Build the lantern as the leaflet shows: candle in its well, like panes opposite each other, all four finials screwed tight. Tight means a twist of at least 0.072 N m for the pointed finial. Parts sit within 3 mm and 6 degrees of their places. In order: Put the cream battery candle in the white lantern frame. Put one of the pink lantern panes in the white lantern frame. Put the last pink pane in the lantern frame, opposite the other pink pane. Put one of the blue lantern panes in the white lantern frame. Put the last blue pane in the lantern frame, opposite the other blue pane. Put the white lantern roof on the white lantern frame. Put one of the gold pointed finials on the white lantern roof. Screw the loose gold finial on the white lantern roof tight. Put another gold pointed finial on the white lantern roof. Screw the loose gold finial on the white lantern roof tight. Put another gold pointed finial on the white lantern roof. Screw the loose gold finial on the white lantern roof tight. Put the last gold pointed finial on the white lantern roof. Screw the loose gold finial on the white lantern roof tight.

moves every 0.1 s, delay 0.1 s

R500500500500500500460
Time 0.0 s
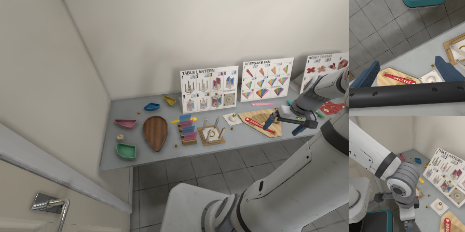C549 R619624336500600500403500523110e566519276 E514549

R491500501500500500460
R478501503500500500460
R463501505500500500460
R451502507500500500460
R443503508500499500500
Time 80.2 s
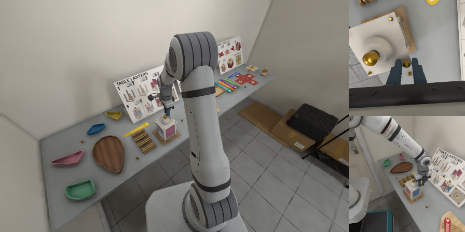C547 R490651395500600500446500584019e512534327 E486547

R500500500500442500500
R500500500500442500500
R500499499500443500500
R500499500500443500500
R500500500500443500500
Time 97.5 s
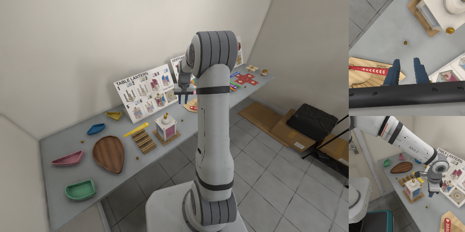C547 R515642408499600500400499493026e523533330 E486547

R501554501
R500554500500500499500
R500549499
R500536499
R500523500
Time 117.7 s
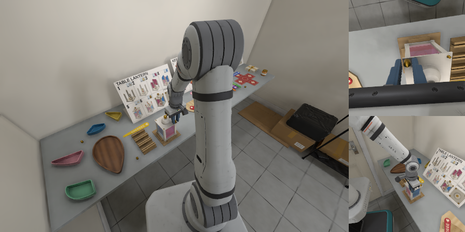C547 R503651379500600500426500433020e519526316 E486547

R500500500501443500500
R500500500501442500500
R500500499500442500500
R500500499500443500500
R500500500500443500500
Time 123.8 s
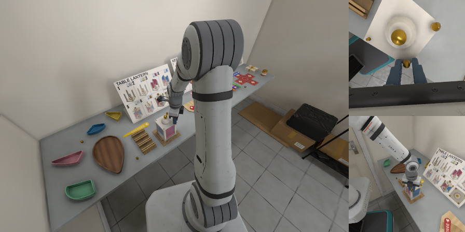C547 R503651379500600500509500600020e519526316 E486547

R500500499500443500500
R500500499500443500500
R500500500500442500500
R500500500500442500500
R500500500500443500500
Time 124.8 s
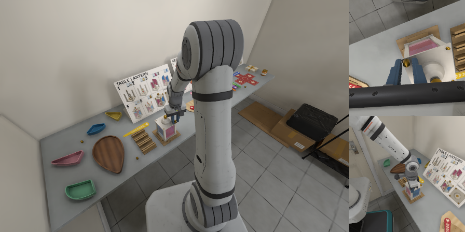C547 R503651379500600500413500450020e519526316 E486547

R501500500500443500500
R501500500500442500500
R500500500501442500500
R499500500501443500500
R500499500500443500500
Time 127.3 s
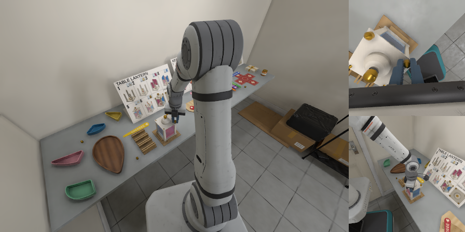C547 R503651379500600500599500490012e518526317 E486547

R500500500500549500500
R500500500500556500500
R500500500500557500500
R500500500500558500500
R500500500500558500500
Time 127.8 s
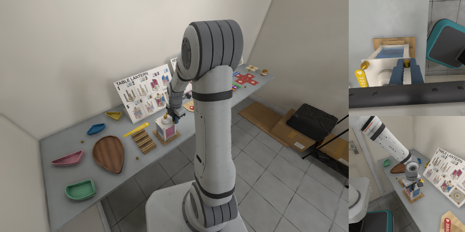C547 R503651379500600500558500418012e519526317 E486547

R500500500500557500500
R500500501500557500500
R500500501500558500500
R500500500500558500500
R500500500500557500500
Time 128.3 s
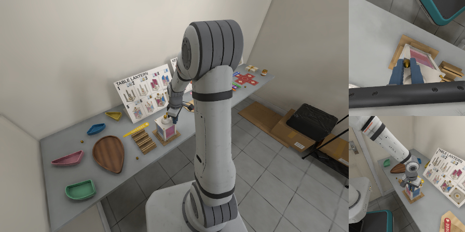C547 R503651379500600500454500411012e519526317 E486547

R500500500500557500500
R500500500500558500500
R500500500500558500500
R500500500500557500500
R500500500500557500500
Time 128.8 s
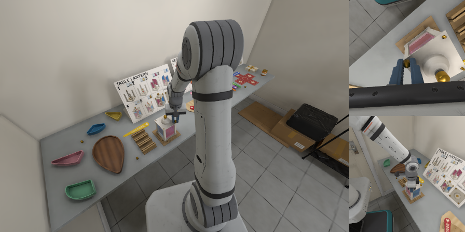C547 R503651379500600500400500500012e519526316 E486547

R500500500500558500500
R500500500499558500500
R500500500499557500500
R500499500500557500500
R500499500500557500500
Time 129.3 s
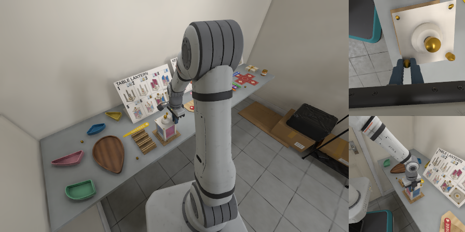C547 R503651379500600500454500589012e519526317 E486547

R500499500500558500500
R500499500500558500500
R500499500500548500500
R500499500500526500500
hold
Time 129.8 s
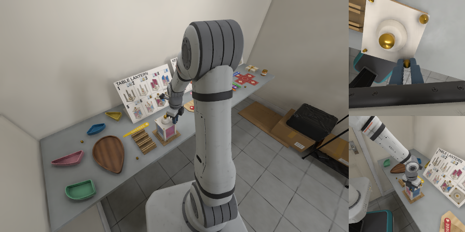C547 R503651379500600500553500585012e519526316 E486547

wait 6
R500498500500500500515
R500498500500500500507
hold
hold
hold
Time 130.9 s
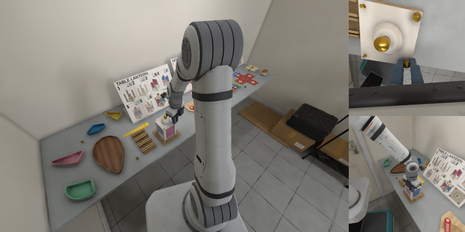C547 R503651379500600500558500581012e519526316 E486547

hold
R500500500500491500500
R500501500500469500500
R500500499500451500500
R500500499500445500500
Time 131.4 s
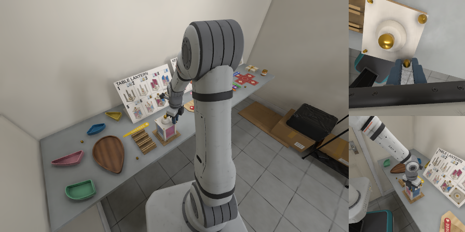C547 R503651379500600500540500592019e519526316 E486547

R500500500500444500500
R500500500500443500500
R500500500500443500500
R500500500500443500500
R500500500500443500500
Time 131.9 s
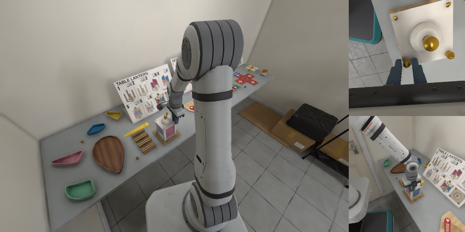C547 R503651379500600500439500579019e519526316 E486547

R500500500500444500500
R500499500500444500500
R500499500500443500500
R500500500500443500500
R500500500500443500500
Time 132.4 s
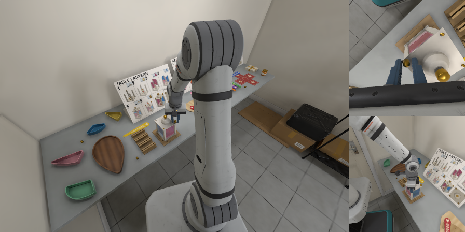C547 R503651379500600500401500484019e519526316 E486547

R500500500500443500500
R500500500500444500500
R501500500500444500500
R501500500500443500500
R500499500500443500500
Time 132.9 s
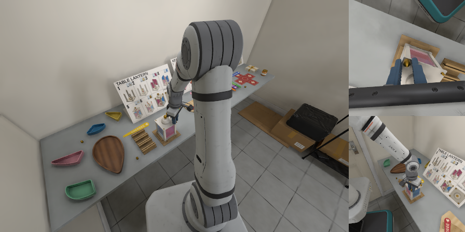C547 R503651379500600500457500410019e518526317 E486547

R500499499500443501500
R500500500500443501500
R500500500501444500500
R500500500501444500500
R500500500500443500500
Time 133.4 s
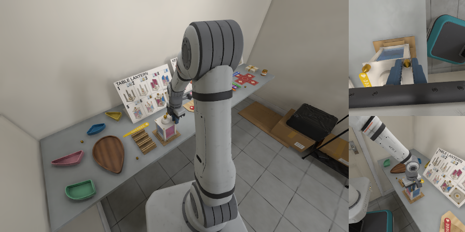C547 R503651379500600500567500426019e518526316 E486547

R500500500500452500500
R500500500500474500500
hold
hold
hold
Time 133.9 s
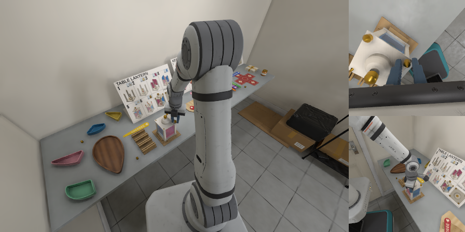C547 R503651379500600500599500483019e519526317 E486547

hold
hold
hold
hold
R500500500500500500480
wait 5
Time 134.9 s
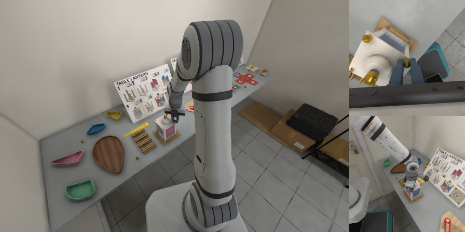C547 R503651379500600500599500483013e519526317 E486547

R500500499500509500500
R500500499500531500500
R500500499500548500500
R500500500500555500500
R500500500500556500500
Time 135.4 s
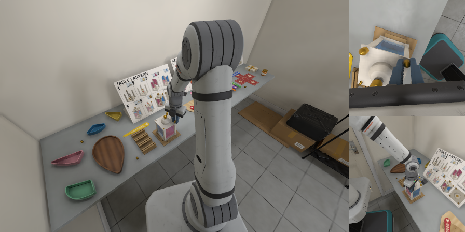C547 R503651379500600500583500445013e519526316 E486547

R500500500500556500500
R500500500500557500500
R500500500500557500500
R500500500500556500500
R500500500500556500500
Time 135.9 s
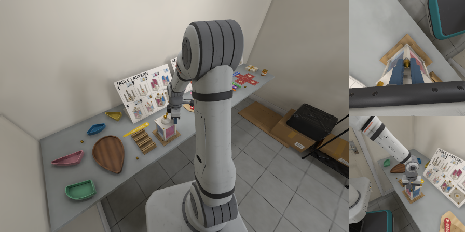C547 R503651379500600500491500400013e519526316 E486547

R500500500500557500500
R500500500500557500500
R500500500500556500500
R500500500500556500500
R500500501500557500500
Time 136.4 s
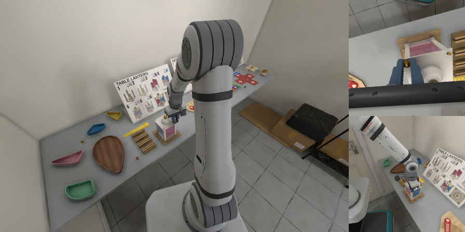C547 R503651379500600500409500460013e519526316 E486547

R500500501500557500500
R500500500500556500500
R500500500500556500500
R500500500500556500500
R500499500500557500500
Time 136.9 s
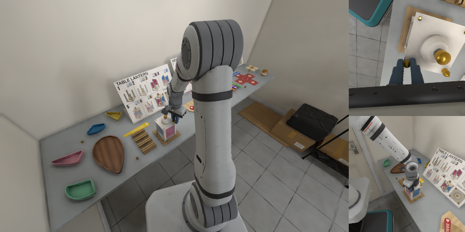C547 R503651379500600500421500561013e518526316 E486547

R500499500500557500500
R500499500500556500500
R500499500500552500500
R500499500500543500500
R500499500500531500500
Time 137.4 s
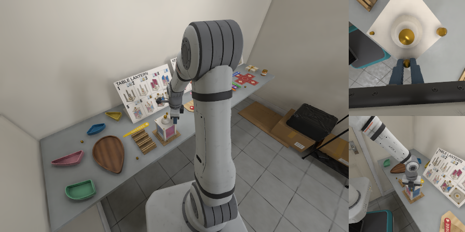C547 R503651379500600500513500599013e518526316 E486547

R500499500500516500500
hold
hold
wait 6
R501499500500502500500
R501499500500509500500
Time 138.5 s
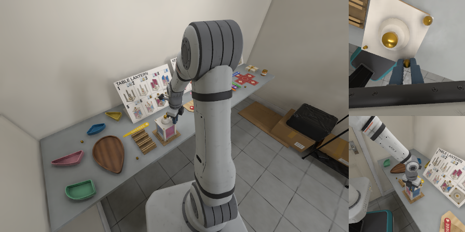C547 R503651379500600500540500592013e518526317 E486547

R501499500500515500500
R500499501500518500500
R500499501500517500500
R500499501501511500500
hold
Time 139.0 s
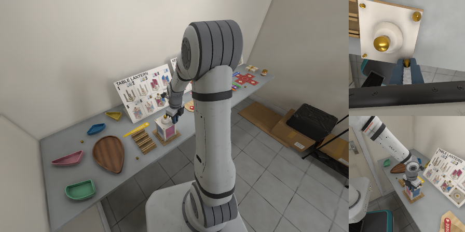C547 R503651379500600500561500579013e519526317 E486547

hold
hold
R500499500500502500500
R500499500500508500500
R500499500500515500500
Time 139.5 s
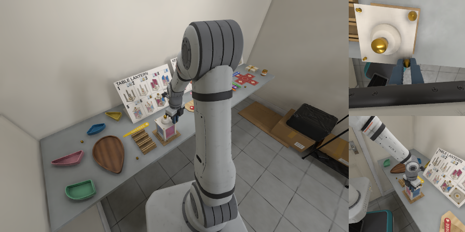C547 R503651379500600500566500575013e519526317 E486547

R500499500500518500500
R500499500500517500500
R500499500500510500500
R501499500500504500500
hold
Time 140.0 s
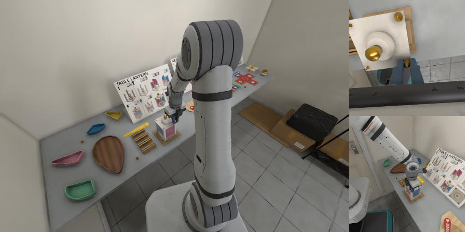C547 R503651379500600500582500557012e519526317 E486547

hold
R500499500500500500515
R500499500500500500514
hold
hold
hold
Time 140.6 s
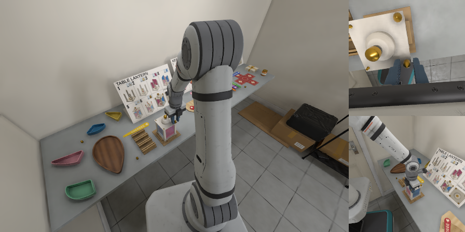C547 R503651379500600500583500556026e519526317 E486547

hold
R500493500
R500481500500499500500
R500469499500488500500
R498461497500471500500
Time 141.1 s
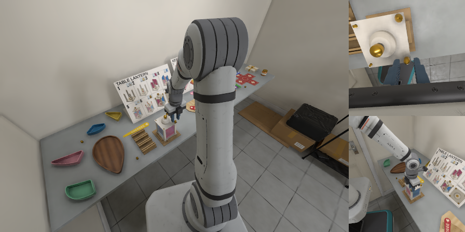C547 R503646379500600500581500559026e519525314 E486547

R490465492500458500500
R478478483500450500500
R468490475500446500500
R463496471500444500500
R461499469500443500500
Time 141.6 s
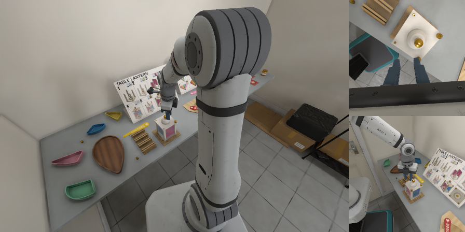C547 R492633370500600501507499600026e519520301 E486547

R460500469500442500500
R460501468499441500500
R460500468499441500500
R461502469499442501500
R462504471499443501500
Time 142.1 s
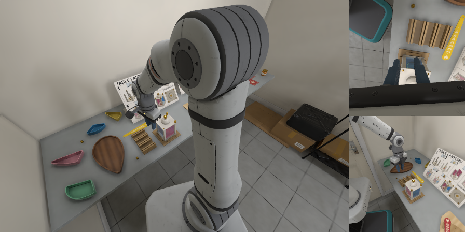C547 R471633353501600501414500551026e515519294 E486547

R465508473499444500500
R469512476500445500500
R474517479500446501500
R478523483499448501500
R482528486499449500500
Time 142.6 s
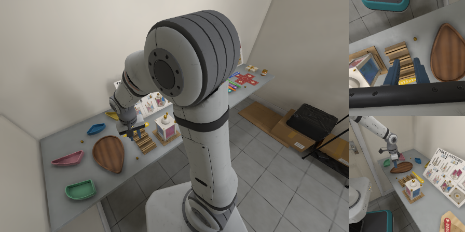C547 R454639340500600501413500450026e507520293 E486547

R486533489500451500500
R490538492500453501500
R494543495500454501500
R497544498500456500500
R499542499500461500500
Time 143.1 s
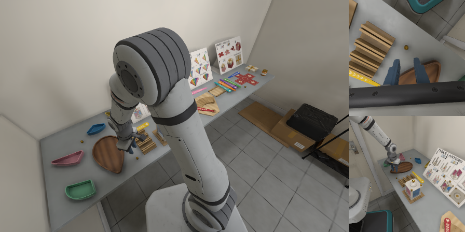C547 R448660335500600500486500401026e493526300 E486547

R501535500500469500500
R501524500500478500500
R501513500500487500500
R500505500
R500501500500499501500
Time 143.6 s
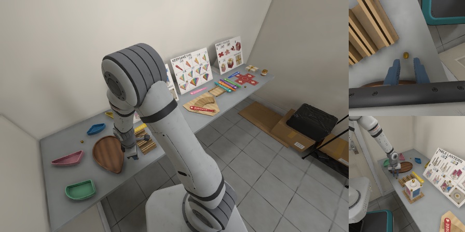C547 R448674335500600500530500405026e483534308 E486547

hold
hold
hold
R501507500
R501515501
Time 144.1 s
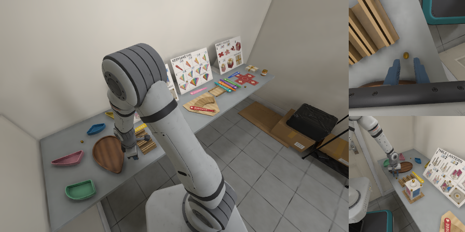C547 R448674335499600500530500405026e483534308 E486547

R501517502
R501514501
R501510500
R500507500
R500505500
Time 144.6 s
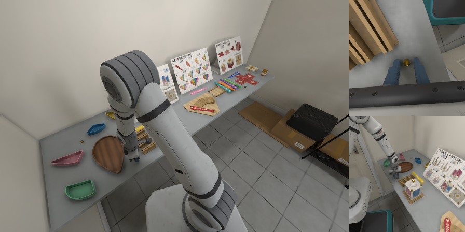C547 R448682336500600500530500405026e479539312 E486547

R500504500
hold
hold
R500500500
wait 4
R500501500
hold
hold
R500500500
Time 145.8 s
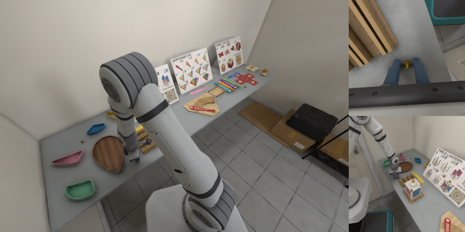C547 R448683336499600500530500405026e477540313 E486547

R500499500
hold
R500499499
hold
R500499500
R500499500500500500495
R500500500
hold
R500500500500500500495
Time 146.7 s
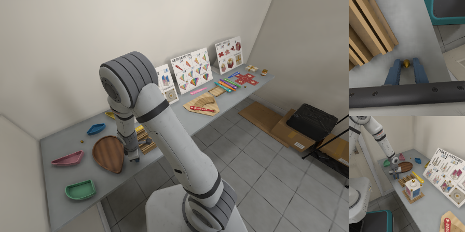C547 R448683336500600500530500405021e478540313 E486547

hold
R500500500500500500495
hold
R500500500500500500496
hold
R500500500500500500496
R500497500500500500504
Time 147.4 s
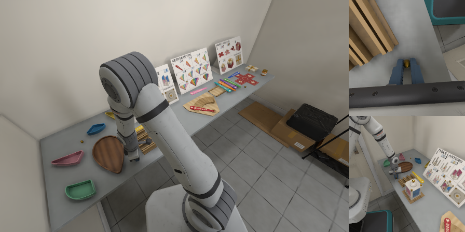C547 R448683336500600500530500405013e478540313 E486547

R500485500500498500500
R500470500500495500500
R501455500500487499500
R503446502500479499500
R506446505500476500500
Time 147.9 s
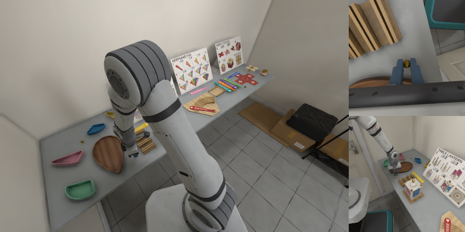C547 R448668336500600500543500410013e485533307 E486547

R510450508500477500500
R514456511500478500500
R518461515500480500500
R523467519500482500500
R528472521500483499500
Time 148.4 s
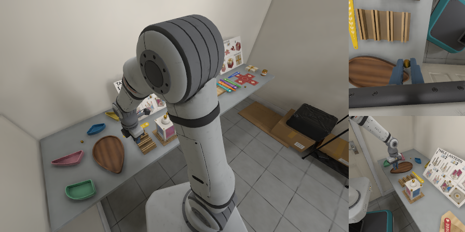C547 R455645341499600500574501433013e504521296 E486547

R532478525500484499500
R536484528500486500500
R541490532500488500500
R544495534501489499500
R539505530501488499500
